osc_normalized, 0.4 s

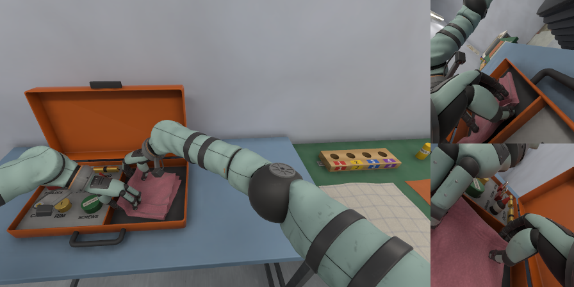R 581 198 26, 4 13 -99, 25 96 14, 22, tips 13 22 104, 18 57 105, 3 57 105. L 475 197 28, 0 -26 -97, 0 97 -26, 21, tips 13 -23 104, 18 -57 105, 4 -57 106. Base. Camera 166 -4 492, 76 -6 -64, -6 -100 1

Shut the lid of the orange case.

[-0.001, -0.073, 0.267, -0.003, 0.001, -0.021, 0.26, 0.000, -0.014, 0.001, 0.000, 0.023, -0.002, 0.000, 0.020, 0.001, -0.004, 0.016, 0.270, 0.068, -0.002, 0.041, 0.24, 0.000, 0.027, 0.000, 0.000, -0.026, 0.000, 0.000, -0.022, 0.000, 0.000, 0.000, 0.000]
